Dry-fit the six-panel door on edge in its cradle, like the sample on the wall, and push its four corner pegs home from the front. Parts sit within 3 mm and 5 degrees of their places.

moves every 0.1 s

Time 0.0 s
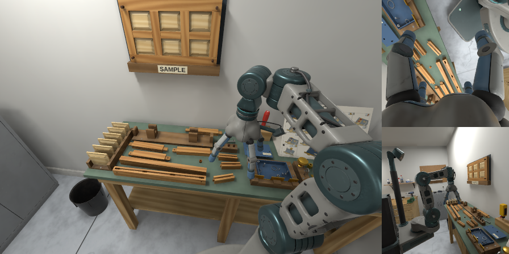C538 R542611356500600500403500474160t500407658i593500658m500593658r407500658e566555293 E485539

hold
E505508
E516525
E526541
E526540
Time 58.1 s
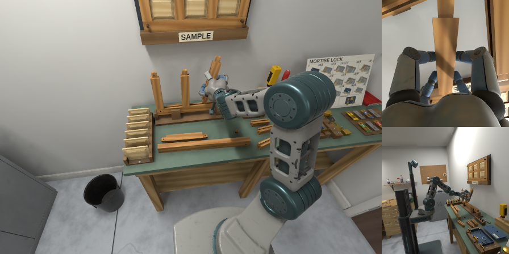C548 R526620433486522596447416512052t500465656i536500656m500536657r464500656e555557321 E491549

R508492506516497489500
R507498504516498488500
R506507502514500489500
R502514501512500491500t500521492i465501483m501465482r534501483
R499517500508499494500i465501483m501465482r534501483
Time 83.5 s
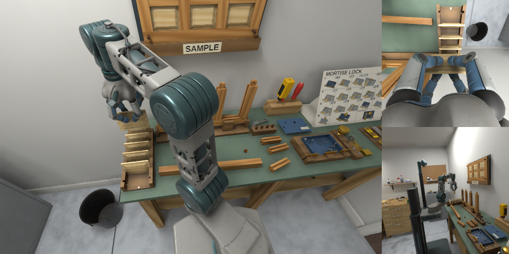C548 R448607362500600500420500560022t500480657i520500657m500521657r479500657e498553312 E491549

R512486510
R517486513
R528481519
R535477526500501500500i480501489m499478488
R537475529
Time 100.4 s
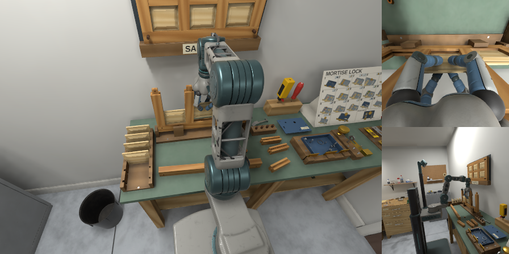C548 R516634402500600500420500561022t500479656i522500656m500520657r480500656e524555332 E491549

R501528500t501513494i478499489m503480490r519499490
R501517500t501513494i478499489m503480490r519499490
Rt501513494i478499488m503480489r519499489
Rt501513494i479499489m503480490r519499490
Rt501513494i479499489m503480490r519499490
Rt500510496i484499492m503485493r515499493
Rt500503499i494500498m501495498r505500498
Rt500499500i501500500m500501500r499500500
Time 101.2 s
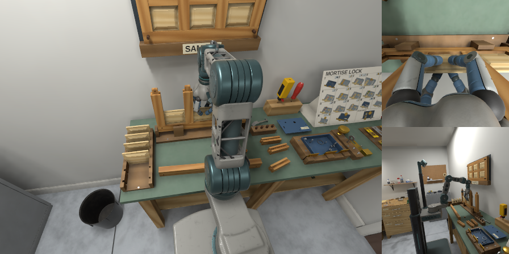C548 R516639402500600500421500561023t500478657i522500657m500520657r479500657e524555333 E491549

Rt500497500i503500500m500503500r497500500
Rt500495500i505500500m500505500r495500500
Rt500493500i507500500m500509500r493500500
Rt500493501i507500501m500509500r493500501
Rt500497500i503500500m500505500r496500500
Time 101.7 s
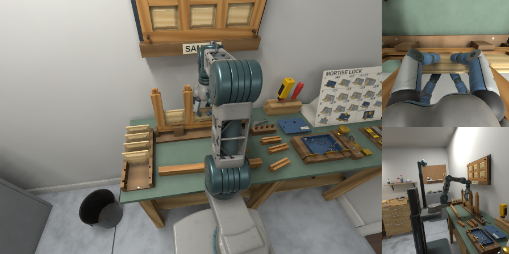C548 R516640402500600500420500561039t500471657i529500657m500528657r472500657e524555333 E491549

R500498500i501500500r498500500
R500485500t500501500
R500469500
R500457500
R500450500t500499500
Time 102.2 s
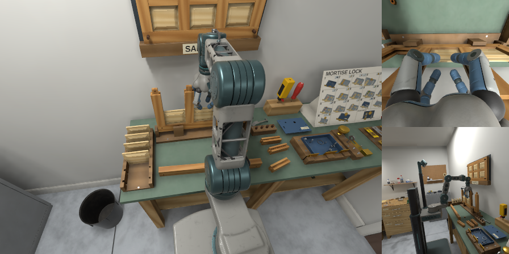C548 R516625402500600500421500561041t500471657i530500657m500530657r470500657e525554331 E491549

R500448499
R498449498
R496450495
R494452492
R490461487
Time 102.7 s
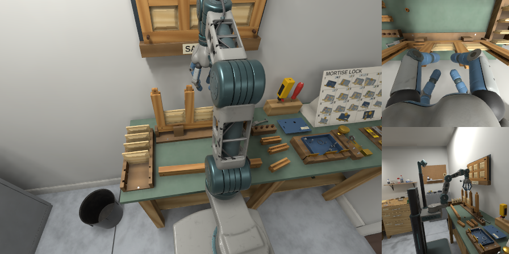C548 R514599400500600501421500561042t500469657i530500657m500530657r470500657e525554331 E491549

R484472483r499500500
R474483480
R466491478
R458498479
R453503482
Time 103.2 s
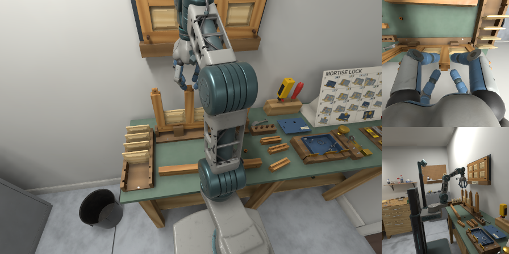C548 R497592389500600500421500561042t500469657i530500657m500530657r469500657e519553325 E491549

R450508484499499500500
R450512485
R452517484
R454521483
R458526481
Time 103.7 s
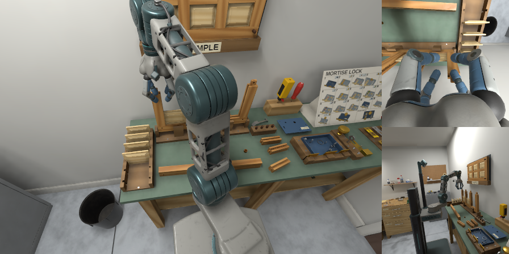C548 R471601380501600499420501560042t500469657i530500657m500530657r469500657e508554321 E491549

R462530480
R466533478
R469535476
R472537475
R475538475
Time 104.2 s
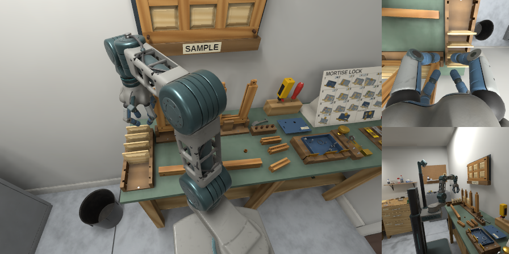C548 R455619369501600499420501560042t500469657i530500657m500530657r469500657e502553315 E491549

R477540475
R478541475
R481540475
R484538477
R488531482
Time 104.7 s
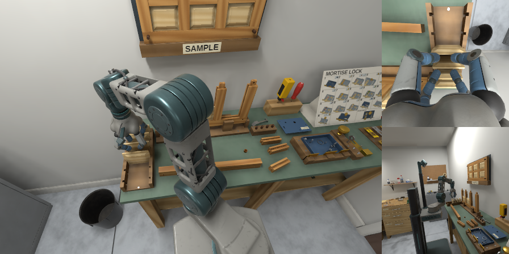C548 R443642354501600499420501560042t500469657i530500657m500530657r469500657e496553311 E491549

R492523488
R497512495
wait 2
R500499500
hold
R500500500
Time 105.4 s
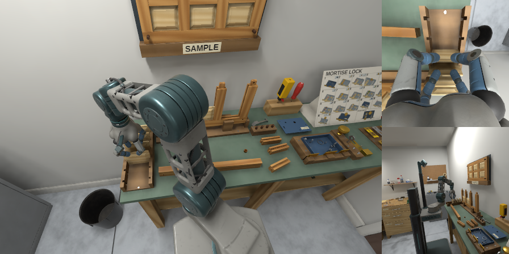C548 R442647352500600500420500560042t500469657i530500657m500530657r469500657e494554311 E491549

R500504500
R500511500
R500516500
R500517499
R500516499
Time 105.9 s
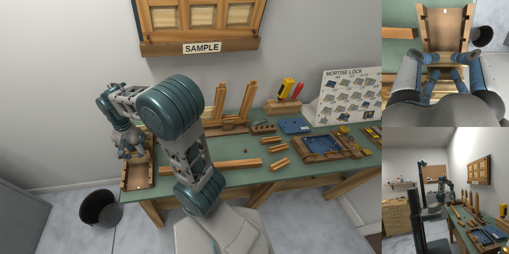C548 R442653352500600499420501560042t500469657i530500657m500530657r469500657e492555312 E491549

R500516500
R500513500
R501506500
hold
hold
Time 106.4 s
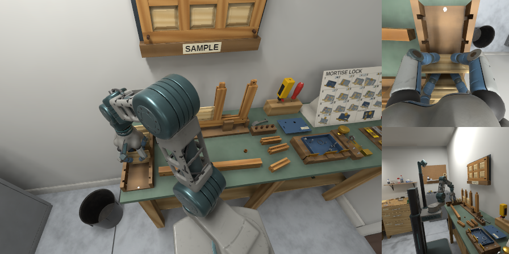C548 R442658352500600499420501560042t500469657i530500657m500530657r469500657e490555314 E491549

R500500500t500504500i496500500m500496500r504500500
hold
Rt500504500m500496500
Rt500504500i496500500m500496500r504500500
Rt500504500i496500500m500496500r504500500
Rt500504500i496500500m500496500
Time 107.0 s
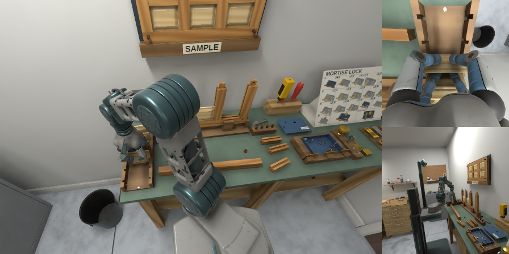C548 R442658352500600500420500560030t500476657i525500657m500525657r475500657e490555314 E491549

Rt500504500i496500500m500496500r504500500
Rt500499500i496500500m500501500r504500500
Rt500502499i496500498m500495498r504500498
Rt500508496i488500494m500487493r512500494
Rt500514494i481500490m500479490r519500490
Rt500514493i479500489m500478489r520500490
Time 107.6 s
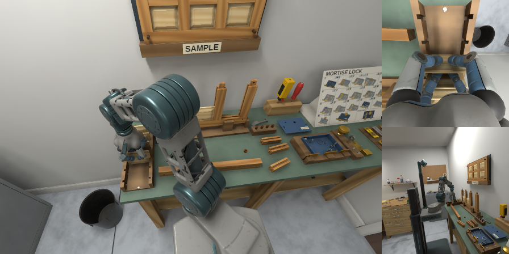C548 R442658352500600500420500560023t500479656i521500656m500521656r479500656e490555314 E491549

R500494500
R500482500t500512494
R500473500
R500471500
R500477500
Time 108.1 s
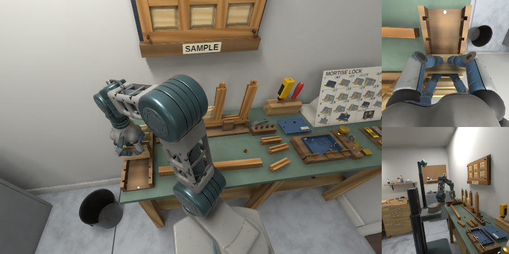C548 R442647352500600500420500560022t500480656i520500656m500521656r479500656e494554311 E491549

R500489500
R500497500
hold
hold
R506490505
R512479510
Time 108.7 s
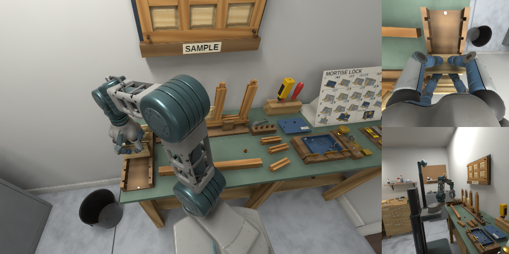C548 R443644353500600500420500560022t500480656i520500656m500521656r479500656e495553311 E491549

R522471517
R529468523
R533467526
R535466526
R534465525
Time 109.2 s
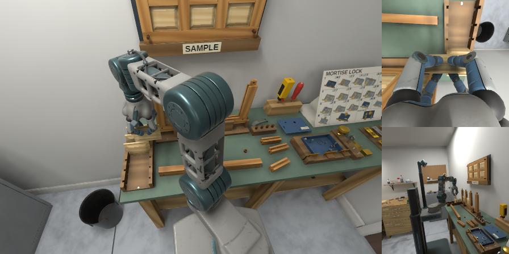C548 R458627365500600500420500560022t500480656i520500656m500521656r479500656e505552311 E491549

R534464523
R533461520
R532459517
R533458514
R534460512
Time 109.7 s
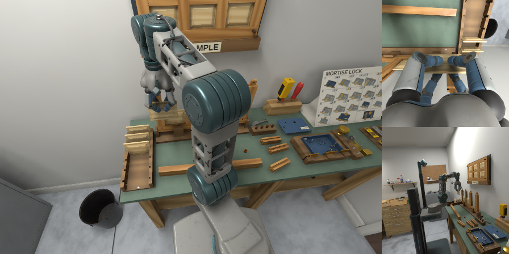C548 R476605375500600500420500560022t500480656i520500656m500521656r479500656e513552314 E491549

R537463513
R542468515500500499500
R545473517
R546477518
R547481520
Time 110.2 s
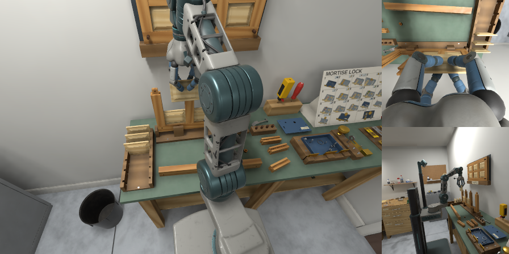C548 R498588383500600500420500560022t500480656i520500656m500521656r479500656e520552321 E491549

R548483521501500500500
R550486520503500500500
R551488518506500500500
R551489517507500500500
R551491517508500500500
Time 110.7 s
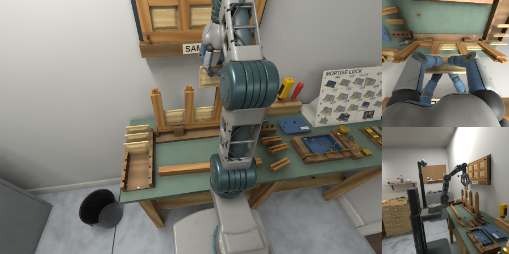C548 R525581394499600507420496560022t500480656i520500656m500521656r479500656e531553328 E491549

R551495519508500500500
R549498519506500500500
R542503517
R532508515
R518512511499500499500
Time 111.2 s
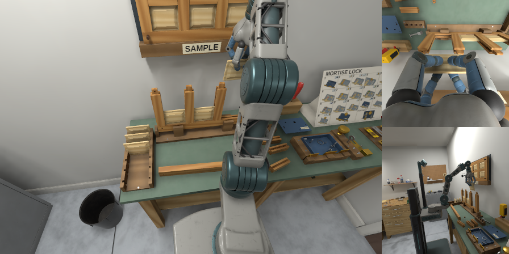C548 R549581403499599515420490559022t500480656i520500656m500521656r479500656e542555333 E491549

R507515508496501499500
R502516506494501499500
R500515505494500499500
R500509502
hold
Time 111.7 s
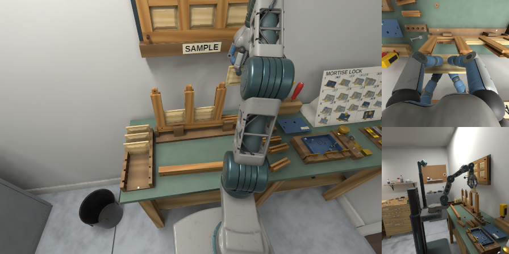C548 R551589406500600506420496560022t500480656i520500656m500521656r479500656e543557338 E491549

hold
hold
R499502501499500500500
R499504501498500500500
R500506502498500500500
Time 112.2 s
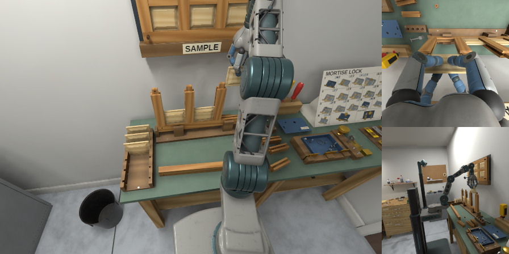C548 R551589406500600506420497560022t500480656i520500656m500521656r479500656e543557339 E491549

R500507502497500500500
R500512502497500500500
R500519503497500500500
R500526501
R500531500
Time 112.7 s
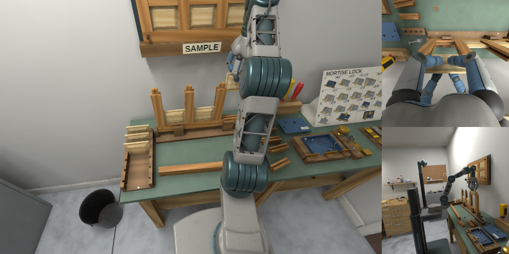C548 R551598407500600500420500560022t500480656i520500656m500521656r479500656e543557339 E491549

R500533500
R500533500
R500533500
R500533500
R500534500
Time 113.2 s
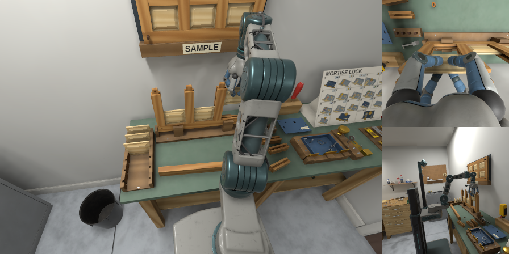C548 R551617407500600500420500560022t500480656i520500656m500521656r479500656e542556336 E491549

R500534500
R500533500500500500500
R500532499
R500532500
R500528500
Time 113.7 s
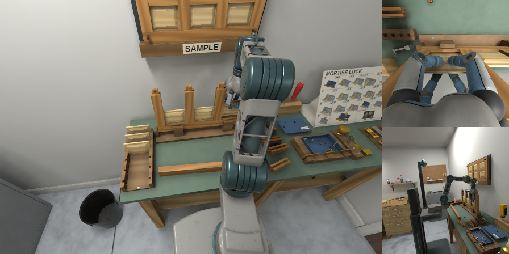C548 R551635407500600500420500560022t500480656i520500656m500521656r479500656e542556337 E491549

R500517500
hold
R500501499t500511495i480500489r519500490
hold
Rt500508496i485500492m500485492r515500492
Rt500503499i495500498m500495498r505500498
Rt500499500i501500500m500501500r499500500
Rt500497500i503500500m500503500r497500500
